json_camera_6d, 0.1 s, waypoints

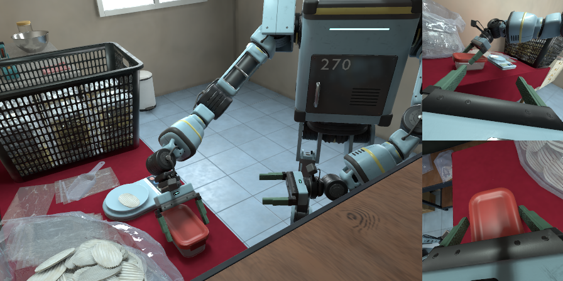R -68 255 1009, 39 92 -10, -84 30 -45, 110. L 165 148 1077, -100 3 6, 4 -50 87, 110. Camera 782, -5 -87 -50
{"right": {"position": [-0.068, 0.255, 1.009], "rotation": [0.383, -0.259, -0.887, -0.839, 0.304, -0.451], "gripper": 0.110}, "left": {"position": [0.165, 0.148, 1.077], "rotation": [-0.053, -0.868, -0.494, 0.041, -0.496, 0.867], "gripper": 0.110}}

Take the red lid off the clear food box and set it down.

{"right": {"position": [-0.068, 0.254, 1.010], "rotation": [0.389, -0.261, -0.884, -0.834, 0.307, -0.458], "gripper": 0.070}, "left": {"position": [0.165, 0.148, 1.077], "rotation": [-0.056, -0.866, -0.497, 0.035, -0.499, 0.866], "gripper": 0.110}}
